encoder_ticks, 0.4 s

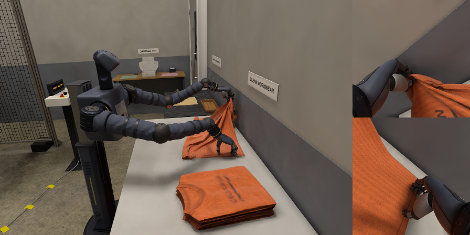R joints 78 2 -90 52 -127 55 -131, 704 45 836, 0 0 -100, 98 21 0, 60, tips 15 9 125, 21 84 125, 4 84 125, -12 85 122, -28 87 109. L joints 58 41 -22 70 32 -60 15, 749 459 1025, 39 8 -92, -90 -19 -40, 0, tips 16 -49 122, 19 -62 127, 3 -56 126, -13 -52 122, -27 -53 109. Torso joints 645. Base. Camera 635 -1105 1499, -17 92 -36, 99 16 -5
2933,2073,1029,2643,600,2676,557,60,15,9,125,21,84,125,4,84,125,-12,85,122,-28,87,109,2707,2514,1799,2848,2411,1368,2218,0,16,-49,122,19,-62,127,3,-56,126,-13,-52,122,-27,-53,109,645,0,0,2048

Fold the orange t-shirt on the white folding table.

2930,2079,1026,2656,594,2676,567,51,15,13,124,21,79,125,4,79,125,-12,80,122,-28,81,109,2711,2520,1802,2865,2411,1358,2222,0,19,-69,111,20,-41,119,5,-49,122,-13,-51,121,-28,-54,109,645,0,0,2048
